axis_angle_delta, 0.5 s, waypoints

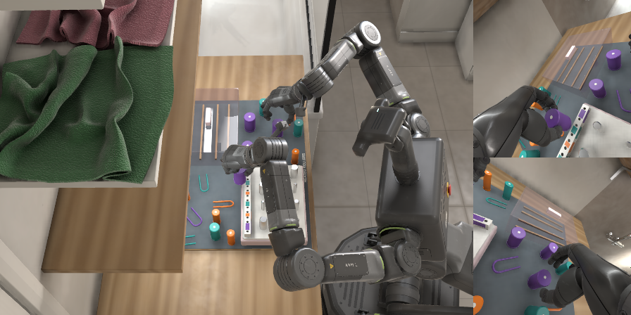R 515 -172 948, 0 0 -100, 99 -11 0, 49, tips 15 15 124, 24 79 126, 6 79 125, -10 40 66, -21 39 60. L 582 68 989, 0 0 -100, -96 29 0, 29, tips 15 -24 124, 24 -69 126, 6 -69 125, -10 -40 58, -21 -40 53. Base. Camera 345 879 2328, 16 -53 -83, -97 -24 -3

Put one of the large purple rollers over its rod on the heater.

right position: -0.1 0.0 -0.1; rotation: -0.35 0.92 -0.19 0.1; gripper: 5.0; thumb: 0.0 0.0 0.0; index: 0.0 -0.1 0.0; middle: 0.0 -0.1 0.0; ring: 0.0 -0.1 0.0; little: 0.1 0.0 0.0
left position: -7.0 0.7 3.9; rotation: 0.30 0.94 0.16 0.3; gripper: 1.5; thumb: 0.1 -1.2 -0.3; index: -0.1 0.7 -0.2; middle: 0.0 0.6 -0.1; ring: -0.1 -0.1 -0.1; little: 0.0 -0.1 -0.1
base: 0.0 0.0 0.0
